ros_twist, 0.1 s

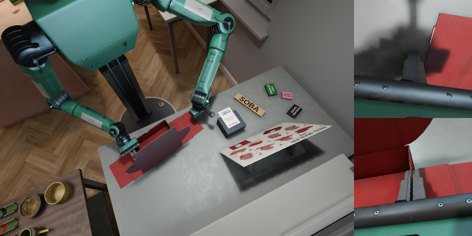R 466 -186 59, 87 0 -50, 0 -100 0, 2. L 437 252 12, 0 -1 -100, 0 -100 1, 0. Base. Camera 839 -72 1049, -41 18 -89, 58 81 -10

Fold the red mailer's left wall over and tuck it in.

right_twist: {linear: {x: 0.000, y: 0.000, z: 0.000}, angular: {x: 0.00, y: 0.00, z: 0.00}}
right_gripper: {position: 0.000}
left_twist: {linear: {x: -0.005, y: -0.034, z: 0.009}, angular: {x: 0.00, y: 0.00, z: 0.00}}
left_gripper: {position: 0.000}
cmd_vel: {linear: {x: 0.000, y: 0.000}, angular: {z: 0.00}}
